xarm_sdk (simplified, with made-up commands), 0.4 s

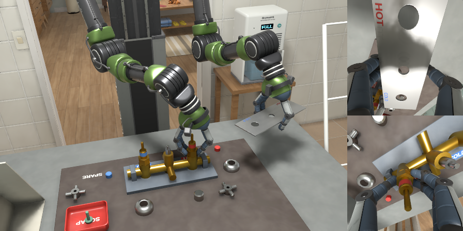R 576 73 91, -3 -6 -100, -41 -91 6, 25, tips 0 -23 145, 12 19 146, -12 19 146. L 576 329 153, -1 0 -100, 92 40 -1, 56, tips 0 38 145, 12 -35 146, -12 -35 146. Base. Camera 1346 -132 693, -84 17 -51, 22 98 -4
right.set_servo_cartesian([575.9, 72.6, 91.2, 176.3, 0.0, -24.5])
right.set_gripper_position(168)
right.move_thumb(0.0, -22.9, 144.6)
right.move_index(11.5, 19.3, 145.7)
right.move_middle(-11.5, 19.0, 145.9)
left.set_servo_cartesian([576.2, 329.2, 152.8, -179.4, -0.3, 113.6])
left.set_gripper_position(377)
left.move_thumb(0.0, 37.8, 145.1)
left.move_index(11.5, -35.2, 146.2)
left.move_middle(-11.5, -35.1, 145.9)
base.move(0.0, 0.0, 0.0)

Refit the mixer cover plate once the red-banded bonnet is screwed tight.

right.set_servo_cartesian([577.0, 72.7, 91.5, 177.1, -0.3, -49.8])
right.set_gripper_position(190)
right.move_thumb(0.0, -25.0, 144.7)
right.move_index(11.5, 21.7, 145.7)
right.move_middle(-11.5, 21.5, 146.2)
left.set_servo_cartesian([576.5, 328.9, 153.4, -179.4, -0.3, 113.6])
left.set_gripper_position(276)
left.move_thumb(0.0, 30.2, 144.0)
left.move_index(11.5, -30.6, 145.4)
left.move_middle(-11.5, -31.0, 145.6)
